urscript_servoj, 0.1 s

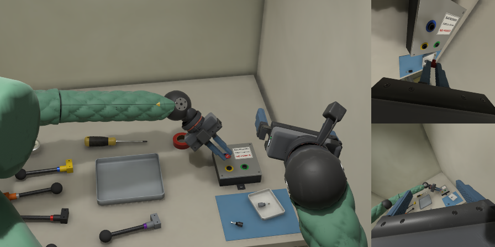R joints 37 37 -7 144 -121 81 34, 601 -174 644, 72 62 -31, 58 -79 -22, 110. L joints 54 40 -71 74 -71 44 59, 914 192 108, 25 -72 -65, 67 -36 65, 13. Torso joints 865. Camera -128 -553 1340, 57 49 -66, 66 -75 1
servoj([0.6513, 0.6514, -0.1234, 2.5191, -2.1051, 1.4191, 0.5968]) # right
rq_move(0) # right
servoj([0.9399, 0.7051, -1.2349, 1.2918, -1.2436, 0.7706, 1.0261]) # left
rq_move(225) # left
set_torso([0.865])

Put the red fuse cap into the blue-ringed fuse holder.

servoj([0.9325, 0.6912, -1.2157, 1.2165, -1.1282, 0.7756, 1.2907]) # left
rq_move(237) # left
